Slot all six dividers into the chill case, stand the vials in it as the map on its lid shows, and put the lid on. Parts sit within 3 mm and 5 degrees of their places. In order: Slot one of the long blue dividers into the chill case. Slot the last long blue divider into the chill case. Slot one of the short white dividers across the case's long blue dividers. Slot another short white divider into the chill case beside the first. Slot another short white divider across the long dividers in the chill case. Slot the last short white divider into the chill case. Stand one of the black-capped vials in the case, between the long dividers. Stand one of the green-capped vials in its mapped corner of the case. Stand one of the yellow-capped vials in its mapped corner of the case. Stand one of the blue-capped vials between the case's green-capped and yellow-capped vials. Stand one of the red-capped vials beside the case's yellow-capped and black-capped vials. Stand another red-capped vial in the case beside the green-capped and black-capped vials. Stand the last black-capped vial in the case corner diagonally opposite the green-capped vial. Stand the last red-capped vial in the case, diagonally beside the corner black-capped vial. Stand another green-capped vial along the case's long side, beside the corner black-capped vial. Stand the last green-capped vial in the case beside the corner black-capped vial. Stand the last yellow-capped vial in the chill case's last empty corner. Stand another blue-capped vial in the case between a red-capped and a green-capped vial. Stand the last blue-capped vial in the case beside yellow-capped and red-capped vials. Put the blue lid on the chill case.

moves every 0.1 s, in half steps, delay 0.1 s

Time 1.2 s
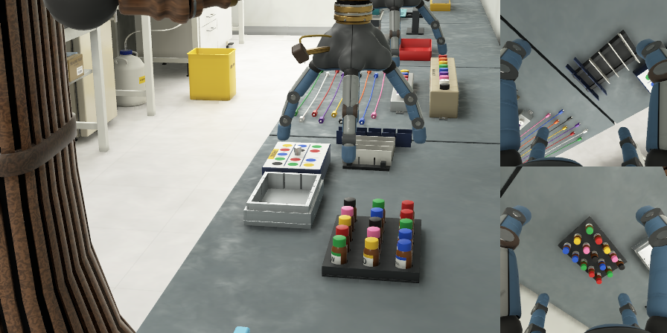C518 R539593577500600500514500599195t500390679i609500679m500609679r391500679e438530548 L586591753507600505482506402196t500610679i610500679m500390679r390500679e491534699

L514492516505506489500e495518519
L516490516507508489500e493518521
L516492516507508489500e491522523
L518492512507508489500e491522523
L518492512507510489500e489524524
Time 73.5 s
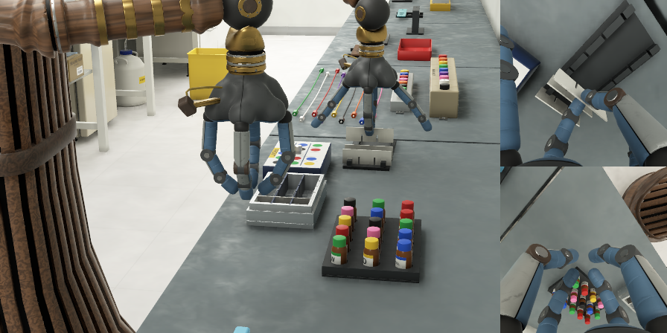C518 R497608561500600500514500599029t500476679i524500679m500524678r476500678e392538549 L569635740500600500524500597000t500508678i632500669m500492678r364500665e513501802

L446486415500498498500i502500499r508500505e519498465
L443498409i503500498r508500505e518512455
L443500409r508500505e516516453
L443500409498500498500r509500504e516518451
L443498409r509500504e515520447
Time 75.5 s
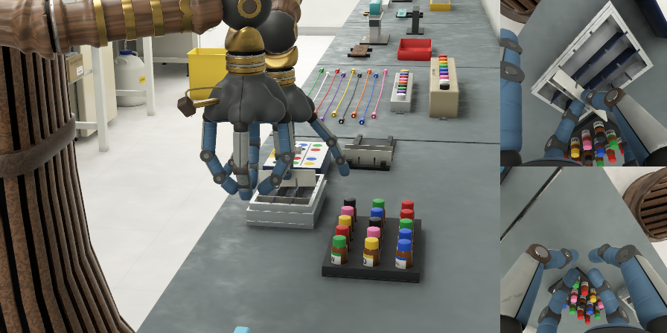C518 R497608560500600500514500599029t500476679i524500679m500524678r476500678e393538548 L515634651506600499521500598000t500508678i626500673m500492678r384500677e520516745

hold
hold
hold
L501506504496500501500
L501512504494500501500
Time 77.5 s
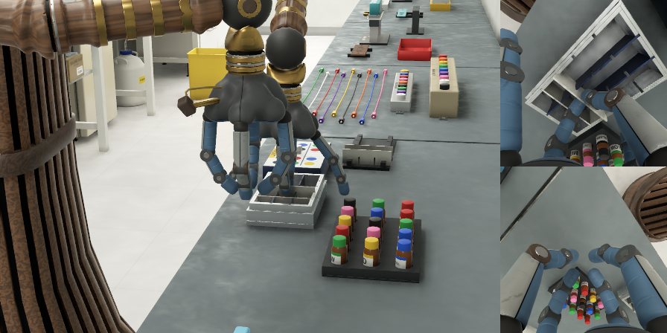C518 R496608560500600500514500599029t500476679i524500679m500524678r476500678e392538548 L516643652500600497521503598000t500508678i626500673m500492678r384500677e517521745

L498508502
L498504502
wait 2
Lt500489493i502500499m500516490
L498502502t500501500i501500500m500501500
Lm500499500e501496492
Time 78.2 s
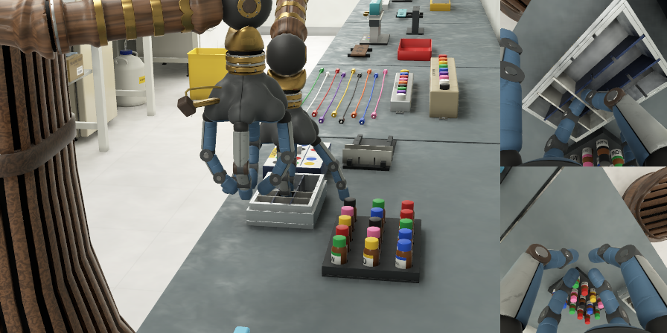C518 R496608560500600500514500599029t500476679i524500679m500524678r476500678e393538548 L515645652500600497521503598000t500508678i626500673m500492678r384500677e516523745

Lt500501500m500498500
Lt500501499m500498499
Lt500503499i502500499m500498499r498500499
Lt500504500m500496500
Lt500504500m500495500
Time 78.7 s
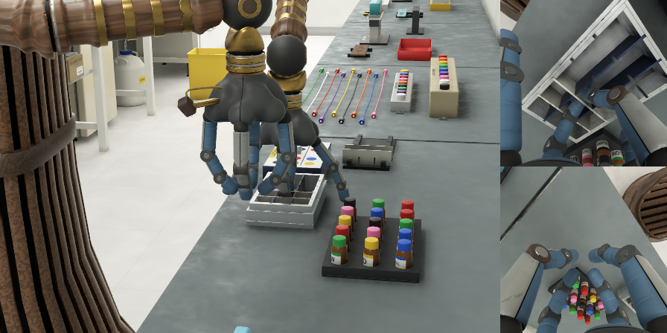C518 R497608560500600500514500599029t500476679i524500679m500524678r476500678e393538549 L516646652500600497521503598002t500511678i626500673m500489677r384500676e516522744

Lt500502500m500495501
Lm500495501
Lt500499500m500496502
Lm500496502
hold
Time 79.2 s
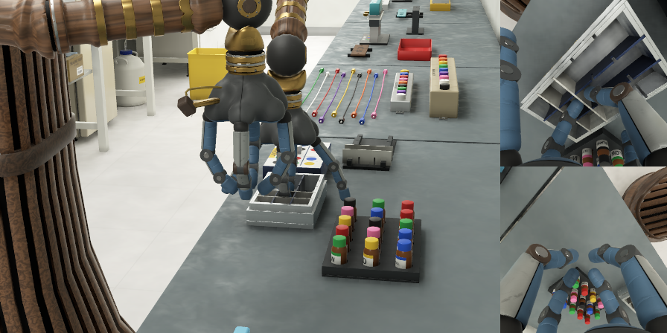C518 R496608560500600500514500599029t500476679i524500679m500524678r476500678e393538549 L515645652500600497520503598008t500514678i627500672m500487677r383500676e516522745

hold
Lm500496502
Lm500496503
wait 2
L498486502
L500460502
L508438515t500501500i505500497m500499500r492500496
L519428534i510500493m500501499r482500490e526456539
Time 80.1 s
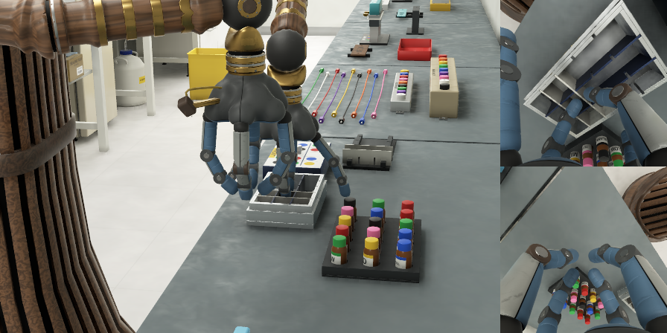C518 R497608560500600500514500599029t500476679i524500679m500524678r476500678e392538549 L516641652500600497521503598011t500514678i627500672m500483679r383500676e517520746

L534442556500502502500t500502501i508500494r482500490e523456551
L547472578503502504500i512500491r485500491e512470561
L553494590503500506500i510500491r488500492e505480564
L555500589i509500492r491500493e502482560
L556500587503502504500
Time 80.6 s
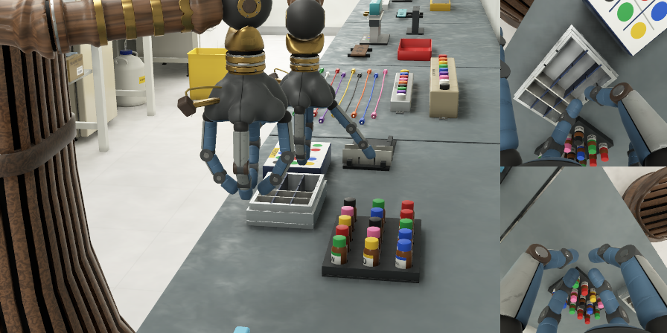C518 R497608560500600500514500599029t500476679i524500679m500524678r476500678e392538549 L526630668498600498521503598012t500516679i640500662m500484679r360500663e522511762

L554498587r497500497
L554498587503500504500
L555498589503500504500e496482547
L555498589r497500497e496480543
L554498587502502502500r496500496e493486539
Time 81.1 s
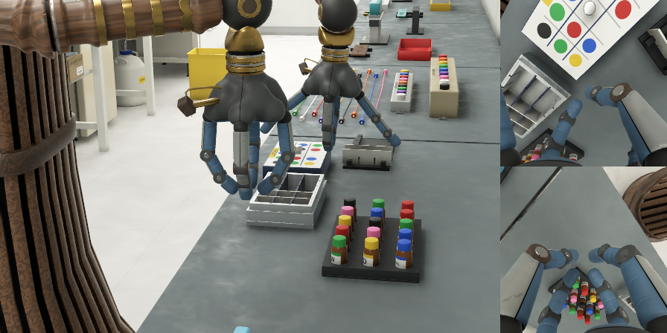C518 R496608560500600500514500599029t500476679i524500679m500524678r476500678e392538548 L542630692494600499522502598012t500516679i645500658m500484679r357500660e521506779

L557498589503502504500e493490535
L555498589503500504500e492490533
L554498587502500502500r495500496e492492529
L554500587502500502500e491494525
L552506582502500502500r497500497
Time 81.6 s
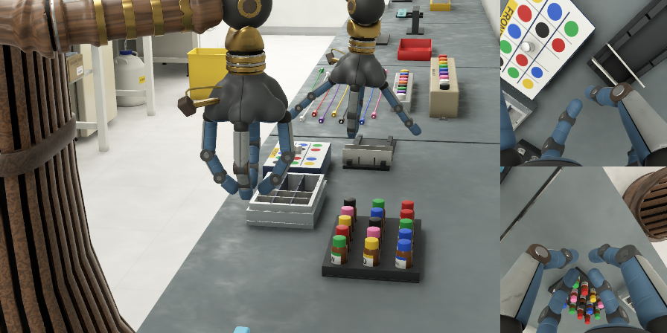C518 R497608560500600500514500599029t500476679i524500679m500524678r476500678e392538548 L558630717492600501523501597012t500516679i645500658m500484679r357500660e518502791

L544518573502500502500
L529532553
L514542526502500500500
L503534508
L498516500
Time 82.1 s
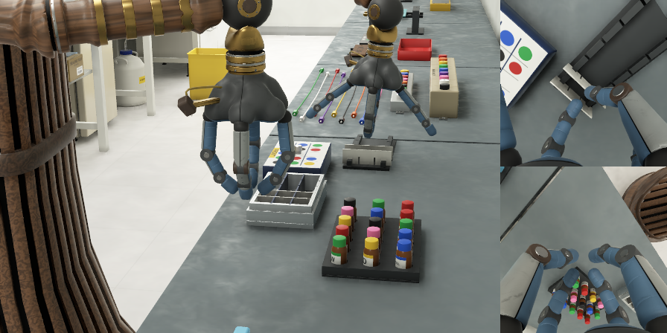C518 R497608561500600500514500599029t500476679i524500679m500524678r476500678e392538549 L568637733489599502523500597012t500516679i645500658m500484679r354500657e516506793

hold
hold
hold
L498512502500502500500e502506486
L498526502498504500500e501516480
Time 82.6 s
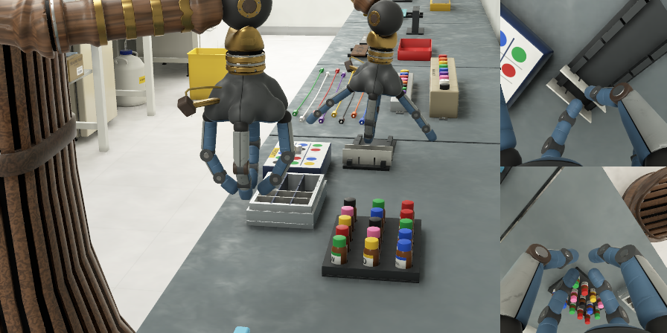C518 R496608560500600500514500599029t500476679i524500679m500524678r476500678e392538549 L568639733490599503523500597012t500516679i645500658m500484679r354500657e515508792

L496530501
L498526502
L498514502
hold
hold
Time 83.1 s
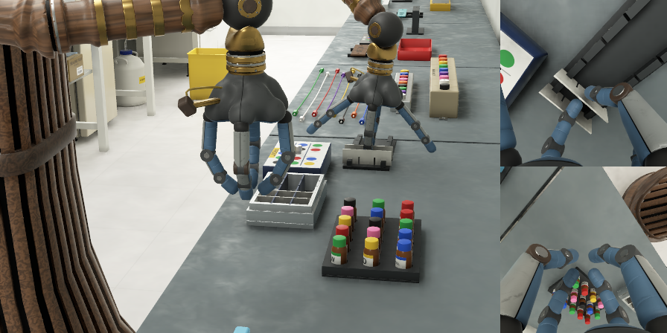C518 R497608560500600500514500599029t500476679i524500679m500524678r476500678e392538549 L569646733489599502525501597012t500516679i645500658m500484679r354500657e515512789

L496498503500498500500t500497500m500502500
Lt500495500m500504500
L498500500500498500500t500495500m500505500
Lt500495500m500505500
Lt500495500m500505500
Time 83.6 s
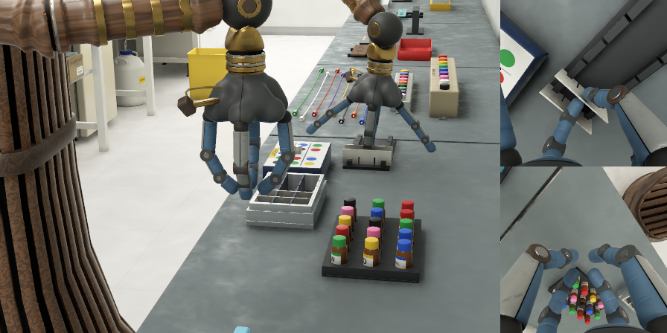C518 R497608560500600500514500599029t500476679i524500679m500524678r476500678e392538549 L568646733489599502524500597005t500511679i645500658m500487679r354500657e515512789

L498498502t500500499m500505500
Lt500495497m500506496r501500501
L498494500t500487492i496500504m500518488r506500505
L496472501t500478486i493500506m500527479r507500506
L494448497t500477484i492500506m500531476r508500506
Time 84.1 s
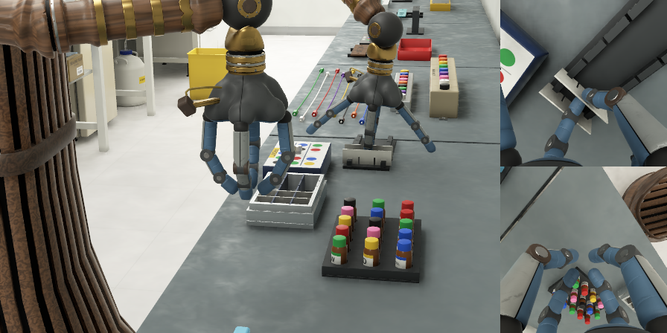C518 R497608560500600500514500599029t500476679i524500679m500524678r476500678e392538549 L568645733489599502524500597000t500509679i645500658m500491678r355500658e515512789

L483432480500500498500t500478485i492500506r508500506e513456518
L468432460i492500506r508500506e515456510
L455456439i492500505r508500505e515474490
L445484425500500500500i492500505r508500505
L440498417500498498500i492500505r508500505
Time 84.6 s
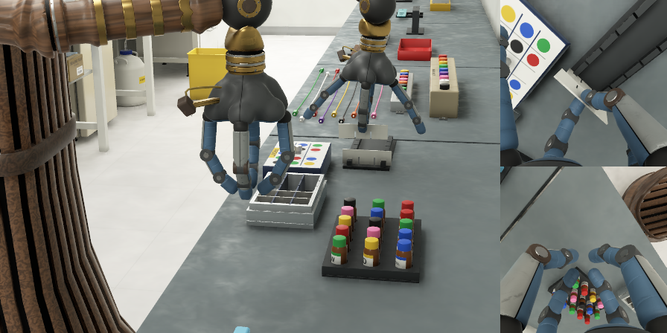C518 R496608561500600500514500599029t500476679i524500679m500524678r476500678e392538549 L562630725491600502524500597000t500507678i632500668m500492678r367500668e518501793

L440500415i492500505r508500505
L438500418i491500505r509500505e512512454
L439500420498500498500i492500504r509500504e513510450
L439500420e511514448
L439500420i496500502r504500502e509518444
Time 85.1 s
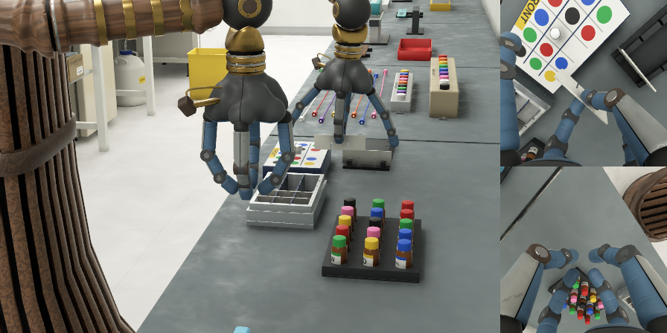C518 R497608560500600500514500599029t500476679i524500679m500524678r476500678e392538548 L546630701493600502523500597000t500507678i620500675m500492678r380500675e521504783

L441498419500498498500e506518443
L441498419e504520441
L439500420498500498500e504520437
L441500421498500498500e501518435
L441498421498498498500e499520434
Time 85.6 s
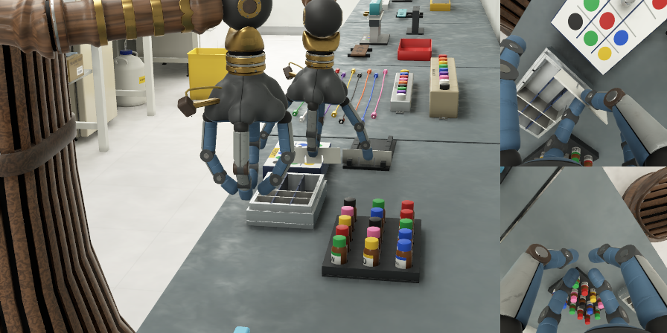C518 R497608560500600500514500599029t500476679i524500679m500524678r476500678e392538549 L529630677494600502522500598000t500507678i616500677m500492678r384500677e522509767

L446500427e497520434
L461510451500500498500
L479518477
L491514493
hold
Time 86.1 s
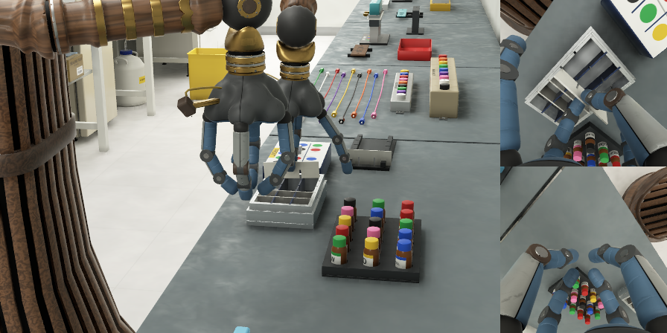C518 R496608560500600500514500599029t500476679i524500679m500524678r476500678e392538549 L518633661496600502521499598000t500507678i616500677m500492678r384500677e521513752

hold
hold
L499506504494500501500
L499514506490498501500
L497514506
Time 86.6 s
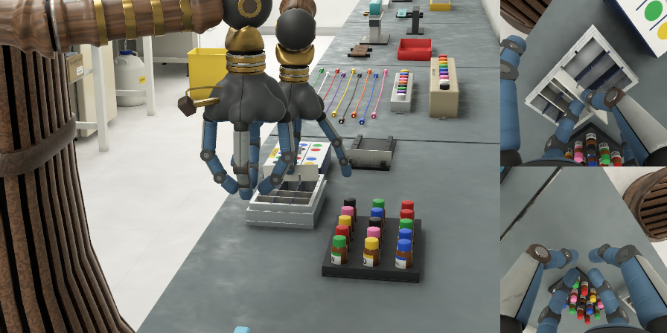C518 R497608560500600500514500599029t500476679i524500679m500524678r476500678e392538549 L518634661496600500521501598000t500507678i616500677m500492678r384500677e521515753

L497510505496500499500
L496504503
L494500503500500500500
L492500503
hold
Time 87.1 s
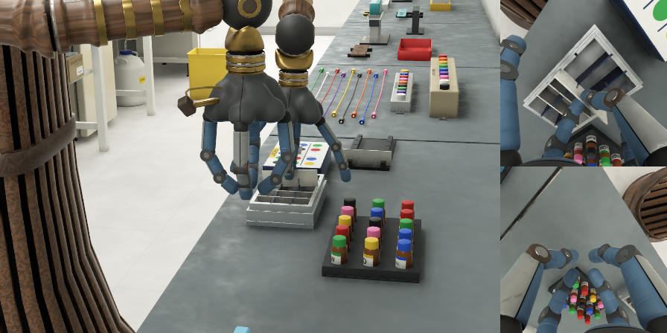C518 R497608560500600500514500599029t500476679i524500679m500524678r476500678e392538549 L517637661495600496520505598000t500507678i616500677m500492678r384500677e520517756

L496502503500500502500
L498504502501500504500
L500508502501500506500
L500512502501500508500
L502518502501500506500
